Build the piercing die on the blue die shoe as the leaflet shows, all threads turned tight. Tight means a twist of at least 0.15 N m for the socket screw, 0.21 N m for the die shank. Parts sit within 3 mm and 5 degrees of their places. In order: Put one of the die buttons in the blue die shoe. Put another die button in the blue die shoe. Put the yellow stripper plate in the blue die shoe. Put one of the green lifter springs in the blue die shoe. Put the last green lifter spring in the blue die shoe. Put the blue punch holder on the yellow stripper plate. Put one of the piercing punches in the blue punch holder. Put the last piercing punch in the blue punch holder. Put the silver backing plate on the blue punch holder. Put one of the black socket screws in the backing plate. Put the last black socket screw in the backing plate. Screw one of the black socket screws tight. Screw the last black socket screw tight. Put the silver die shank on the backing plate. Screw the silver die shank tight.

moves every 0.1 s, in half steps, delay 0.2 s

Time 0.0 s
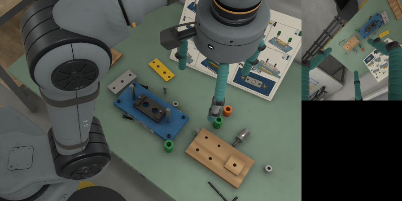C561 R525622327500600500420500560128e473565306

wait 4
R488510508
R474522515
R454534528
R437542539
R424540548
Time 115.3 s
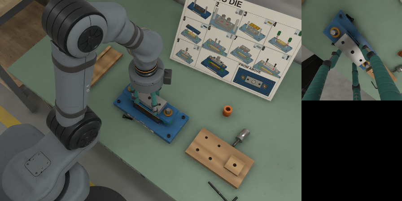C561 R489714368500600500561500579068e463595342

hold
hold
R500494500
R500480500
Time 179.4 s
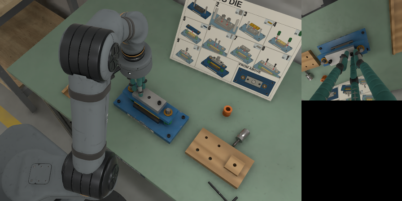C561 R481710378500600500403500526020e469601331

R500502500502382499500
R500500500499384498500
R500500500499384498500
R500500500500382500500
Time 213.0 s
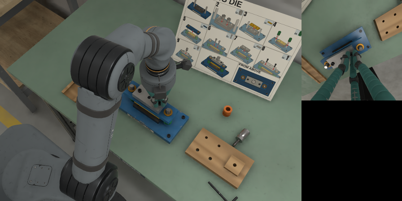C561 R497710365500600500591500458011e476601323

R500500500500402500508
R500500500500386500500
R500500500500384500500
R500500500499384498500
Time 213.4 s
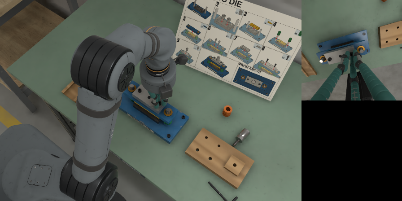C561 R497710365500600500600500493017e476601323

R500500500499384498500
R500500500500384500500
R500500500500386500500
R502500499500386500500
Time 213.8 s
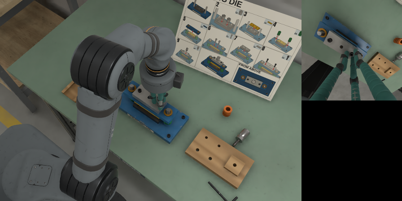C561 R497710365501600500569500572019e476601323

R500500500500384500500e502506496
R500500500499384498500
R500500500499384498500
R501500502498384501500
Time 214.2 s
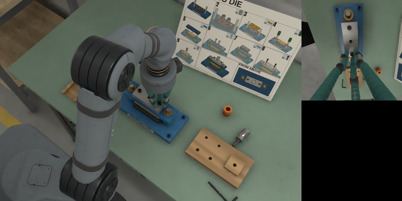C561 R497710365500600500488500599019e476601322

R500502500498384501500
R500502500500386500500
R500500500500386500500
R500498500499384498500
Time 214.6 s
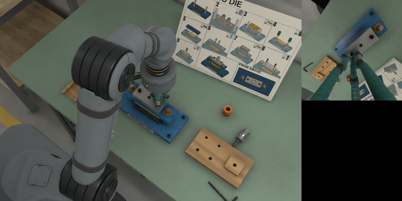C561 R497710365500600500416500554019e476601323

R500500500499384498500
R499500498498384501500
R500500500498384501500
R500500500500384500500
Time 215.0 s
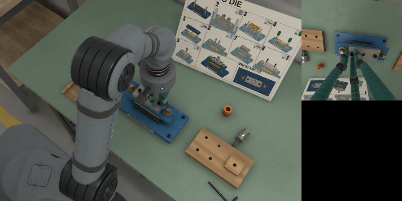C561 R497710365501600500405501469019e476601323

R500500500499386498500e498506494
R500500500499386498500
R500500500500384500500
R501500502500384500500
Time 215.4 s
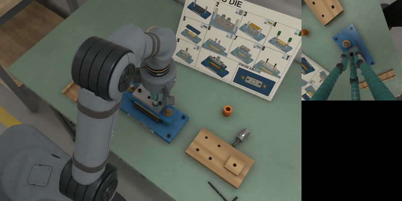C561 R497710365500600500463500407019e476601322

R501500502500392500500
R500500500500434500500
R499500498500478500500
hold
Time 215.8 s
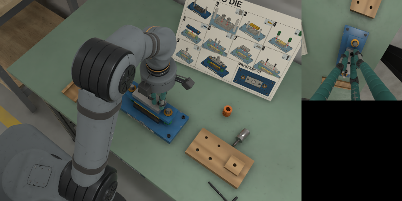C561 R497710365500600500546500411019e476602322

R500500500500500500500
hold
hold
R500500500500550500480
R500500500500598500500
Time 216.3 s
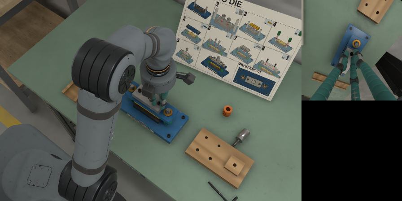C561 R497710365500600500555500416019e476601322

R500502500500614500500
R500502500500614500500
R500500500500616500500
R500500500500616500500e499506496
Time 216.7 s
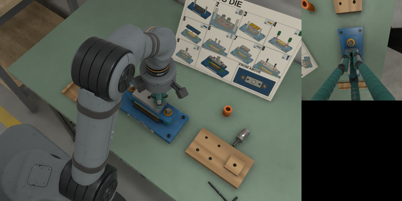C561 R497710365500600500489500401012e476601323

R500500500501616502500
R500500500503616501500
R500500500501616502500
R500500500500616500500
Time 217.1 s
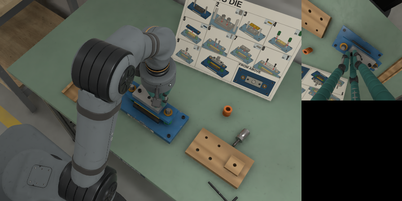C561 R497710365500600500416500445011e476602322

R500500500500616500500
R500500500501616502500
R500500500503616501500
R500500500502616499500
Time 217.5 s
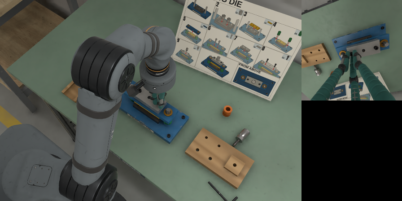C561 R497710365500600500405501530011e476601323

R500500500500614500500
R500500500501614502500e502504496
R500500500501616502500
R500500500502616499500
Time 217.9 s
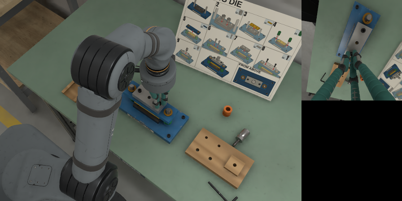C561 R497710365500600500462500593011e476601323

R500500500500616500500
R500500500500616500500
R500500500500616500500
R500500500500614500500
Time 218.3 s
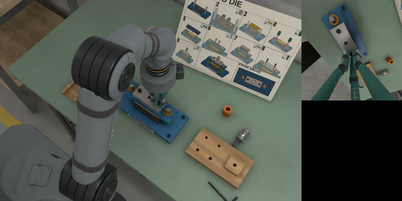C561 R497710365500600500548500588011e476601323

R500500500500616500500
R500500500502616499500e499504496
R500500500502616499500
R500500500503606501500
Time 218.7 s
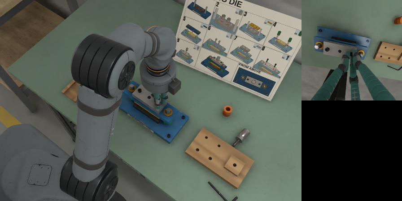C561 R497710365500600500598500519011e476601324

R500500500501566502500
R500500500498524501500
hold
hold
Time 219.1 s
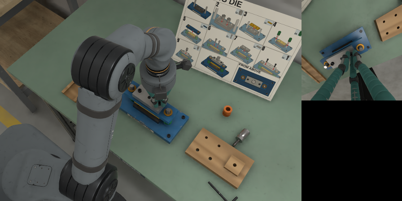C561 R497711365500600500591500459011e476601323

R500500500500450500510
R500500500500402500508
R500500500500386500500
R500500500500384500500
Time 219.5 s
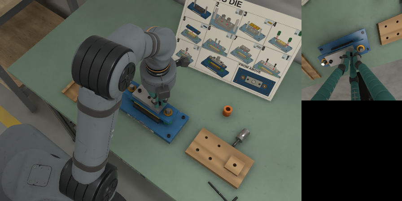C561 R497711365500600500598500482013e476601323

R500500500500384500500
R500500500499386498500
R500500500499386498500
R500500500500384500500
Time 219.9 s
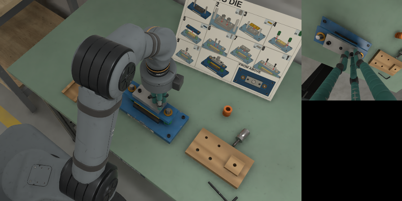C561 R497711365500600500577500564019e476601323

R500500500500384500500e501506494
R502500499500386500500
R499500498500386500500
R500500500498384501500
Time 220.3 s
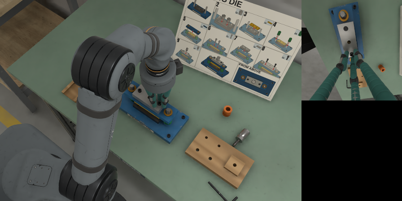C561 R497711365501600500500500600019e476601323

R501500502498384501500
R501500502500386500500
R500500500500386500500
R499500498499384498500
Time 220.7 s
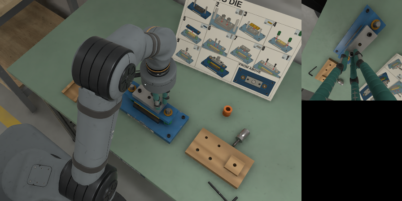C561 R498711365500600500423500564019e476601323

R500502500499384498500
R500502500500384500500
R500500500498386501500
R500500500499386498500e499504498
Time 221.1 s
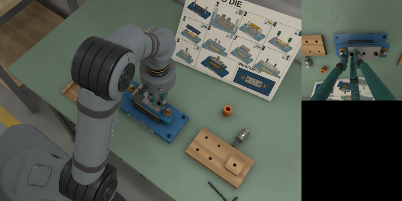C561 R497711365500600500402501482019e476601323

R500500500499384498500
R499500498500392500500
R500500500500434500500
R501500502500478500500
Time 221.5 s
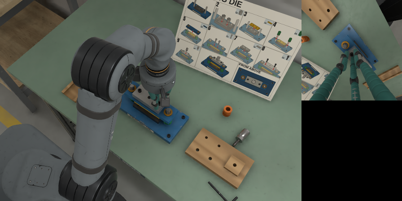C561 R497711365501600500451500413019e476601323

hold
R500500500
R500500500500508500480
R500500500500548500500
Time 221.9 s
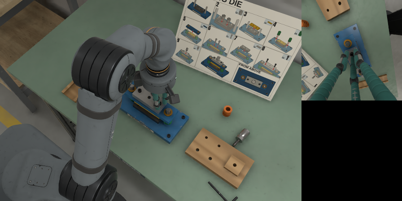C561 R497711365500600500468500405020e476601323

R500500500500594500500
R500500500500614500500
R500500500500616500500e499506496
R500500500501616502500
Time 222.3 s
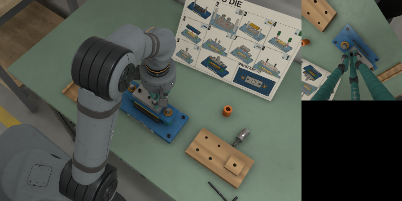C561 R497711365501600500428500430013e476601323

R500500500501616502500
R500500500501616502500
R500500500500616500500
R500500500502614499500
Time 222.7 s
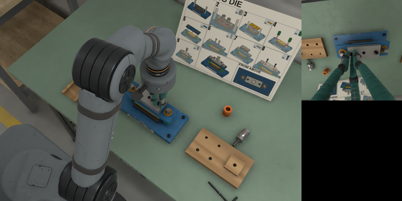C561 R497711365500600500401500511012e476602323

R500498500502616499500
R500498500501616502500
R500498500501616502500
R500498500502616499500
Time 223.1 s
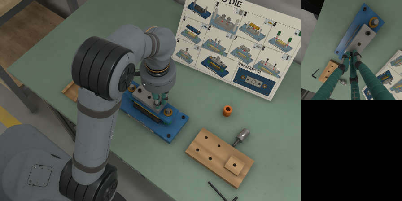C561 R497711365501600500436501577012e476601323

R500498500502610499500
R500500500500476500500
hold
hold
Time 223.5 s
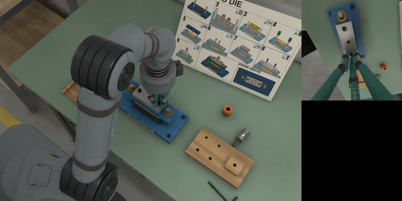C561 R497711365500600500515500599012e476601323

hold
hold
R500500500500540500500
R500500500500582500500
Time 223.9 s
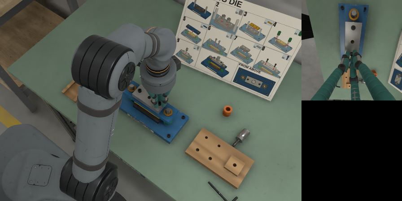C561 R497711365500600500486500599012e476601323

R500500500500598500500
R500500500500600500500
R500500500500598500500
R500500500500598500500
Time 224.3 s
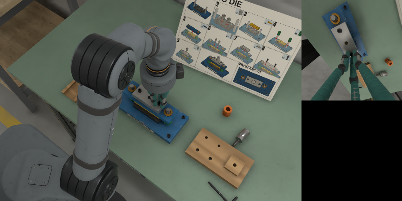C561 R497711365500600500542500591012e476601324

R500500500500598500500e501504494
R500500500500598500500
R500500500501598502500
R500500500500600500500
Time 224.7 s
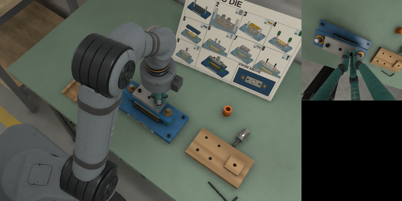C561 R497711365500600499592500539012e476601324

R500500500500598500500
R500500500500592500500
R500500500500558500500
hold
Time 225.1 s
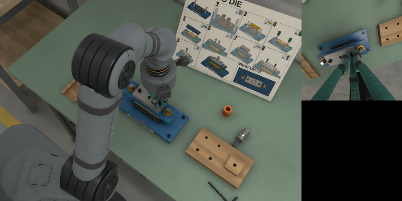C561 R497711365500600500594500467012e476600324

hold
hold
R500500500500500500510
R500500500500500500509
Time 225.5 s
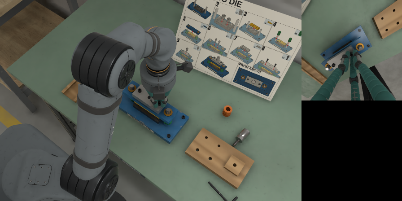C561 R497711365500600500588500452012e476600324

hold
hold
R502490499
R504476499500498500500
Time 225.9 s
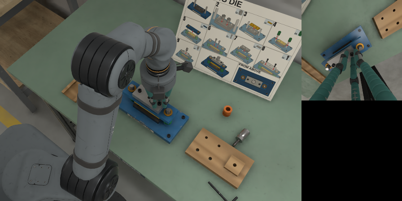C561 R497711365500600500588500452021e476600324

R523468494500488500500
R553468489500474500500
R581476484500460500500
R598486480500450500500
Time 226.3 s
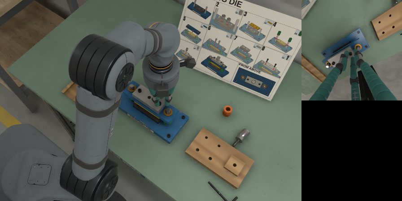C561 R501705364500600500591500458021e476599322

R604492479500446500500
R604496479499446498500
R605500478499444498500
R606502479499442498500
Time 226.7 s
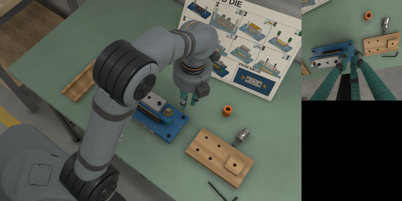C561 R522702360499600500600501494021e485602321

R606506479501444497500
R604514479502444499500
R599526479501446497500
R596540482501446497500
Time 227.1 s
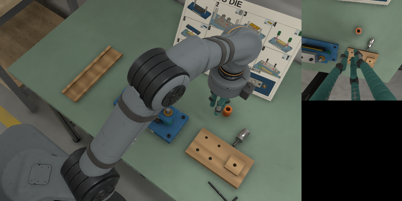C561 R545703356499600500594501535021e499610323

R583556483501454497500
R560572489501470497500
R537570494501484497500
R521552498501490497500
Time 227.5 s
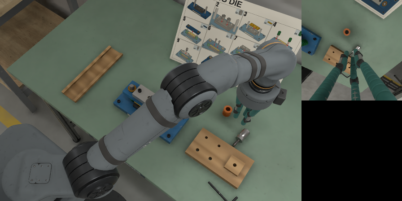C561 R564713352498600500575501566021e513625324

R511530502e509524499
R504510502501498497500
R502502499
hold
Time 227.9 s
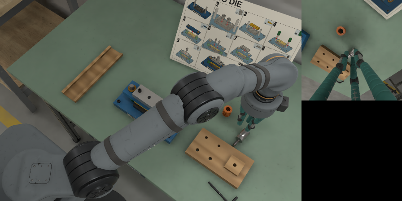C561 R569723351499600499571501571021e519634325

hold
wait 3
R500500500500500500527
hold
hold
